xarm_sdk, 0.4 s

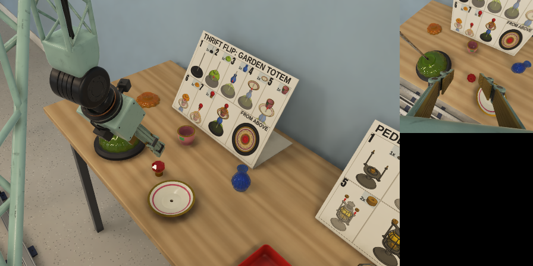R 707 222 131, 50 -7 -86, -18 -98 -3, 82. Base. Camera 41 -187 807, 72 26 -64, 35 -94 1
arm.set_servo_cartesian([707.2, 222.0, 131.0, -178.2, -30.5, -11.3])
arm.set_gripper_position(397)
base.move(0.0, 0.0, 0.0)

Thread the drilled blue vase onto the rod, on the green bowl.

arm.set_servo_cartesian([706.2, 116.5, 132.6, -179.6, -28.6, -21.7])
